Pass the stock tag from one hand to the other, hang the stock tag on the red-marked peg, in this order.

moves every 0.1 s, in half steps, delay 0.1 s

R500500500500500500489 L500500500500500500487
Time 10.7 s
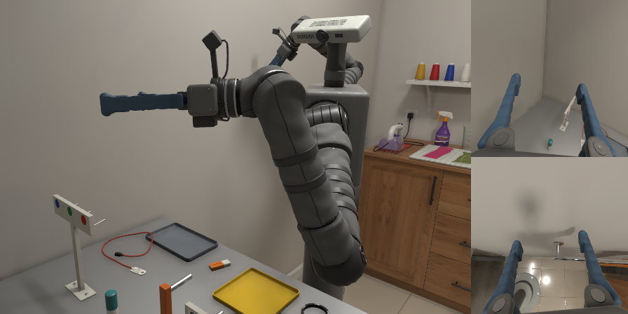C515 R541520669452573548553480583124e636515670 L452520407402507516517508598124e550591402

R500502497499496501500 L497506509503502497500
R497502492497492506477 L494514524504506493475
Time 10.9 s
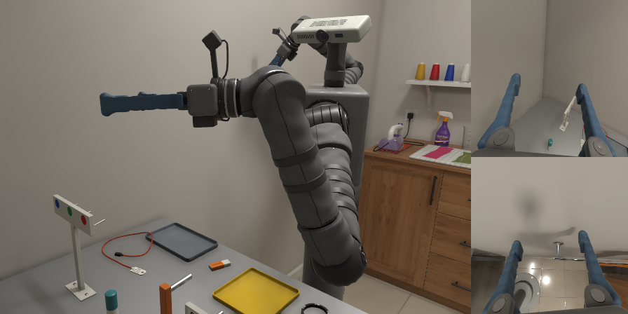C515 R541520669452573548553480583124e636515670 L452520407402507516517508598123e550591402

R495506482492484512500 L488528549508512486500
R492508473489476517487 L480542574513520480487
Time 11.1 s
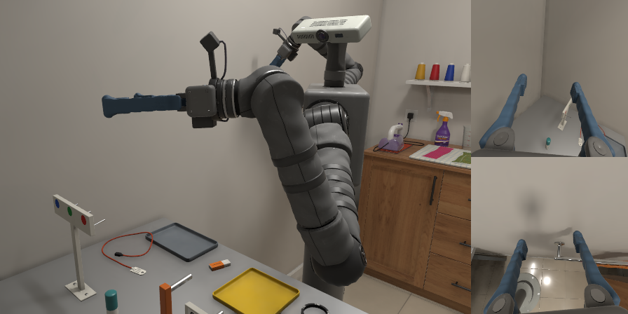C515 R540521668449573546551481584101e636517671 L451521409402509518519506598099e550591402

R490508466487468520500e499592524 L472552594517524472500
R487508461485464525488e516588509 L466554607519528471487
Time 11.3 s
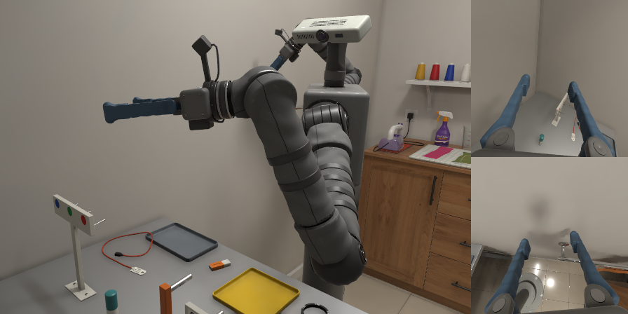C515 R540521666442571540545487588090e636523673 L449525416404514524525501597086e549591401

R487506455485462525500 L462552615520530470500
R488506454484460526489 L457548616522530471487
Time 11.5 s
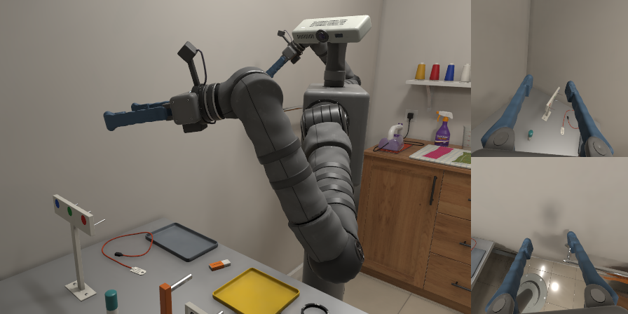C515 R539522663434569530536494593079e636530675 L446529425408520533532493595073e548589401

R488506454487460526500 L453544618522532471500
R487504455485460527488 L449540619522532471487
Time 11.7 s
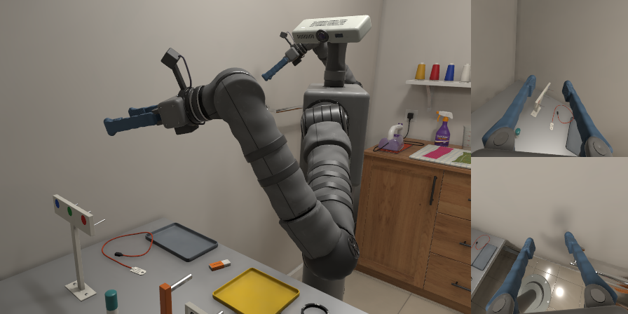C515 R538523659426565520526500597068e639537674 L442533435413525542539484591061e545587400

R488502454487460526500 L445538621520532472500
R487502452487460526488 L441536622519532474487
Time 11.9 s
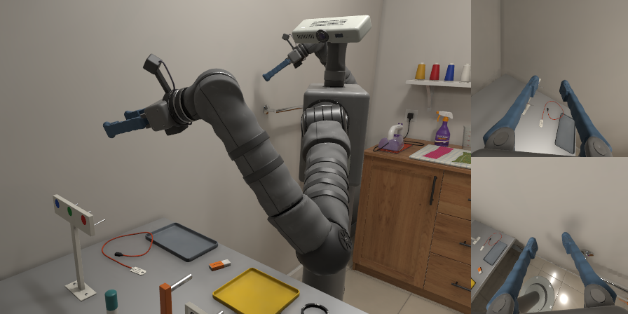C515 R537523655420559509514505599056e642543672 L438537444419530551545475585048e541584399

R487500452487458526500 L438534620518532475500
R487500450488458527489 L436532618516532477491
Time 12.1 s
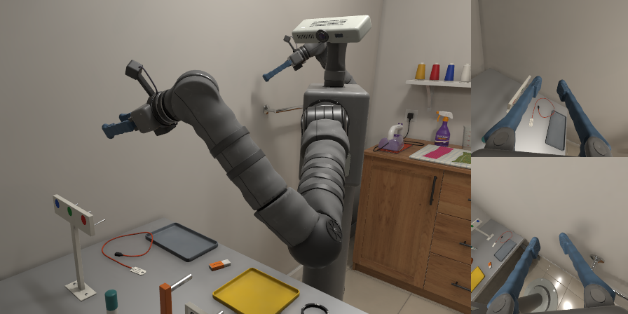C515 R536523651416553497502509600044e644549670 L433540455427532560551467579035e537580398

R488498454490462526500 L437532608513530480500e438428497
R489498457491466522500 L442534594511526483500e441432502
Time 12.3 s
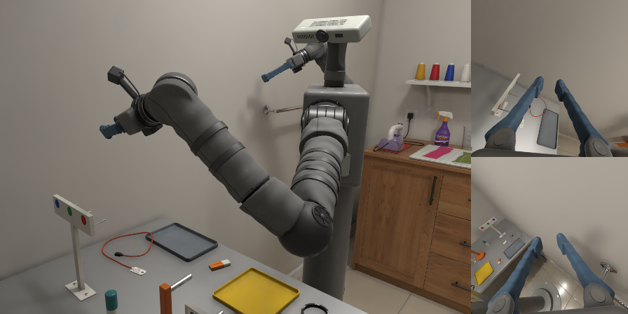C515 R535523647413547485489512599033e646554669 L427542465436535568556460573027e532574397

R490496461492468520500 L448534580507522484500e440446512
R489496459492468520500 L450544571501520484500e426480530
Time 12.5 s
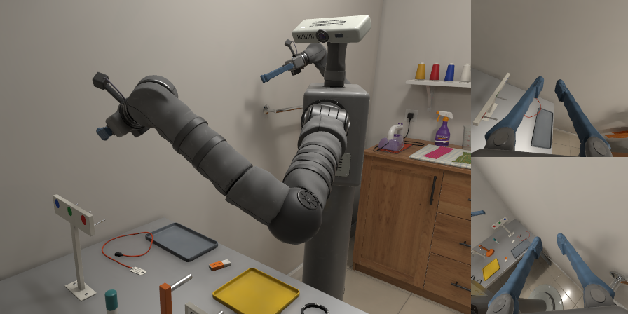C515 R534523644412541475479514597033e646558668 L423545473443536574559455567027e527567397

R489494457494468521500 L452554572495520485500e411508548
R486494451495464523500 L453574574488522483500
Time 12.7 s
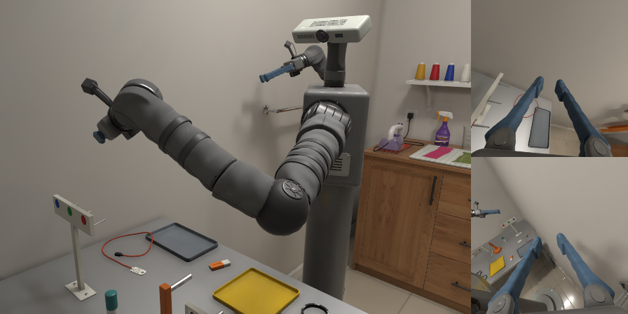C515 R533523640412535467470514594033e646561667 L419549478449538577560452564027e521564399

R484492444497462524500 L460594569478520482500
R482490440495460526500 L474612555468516481500
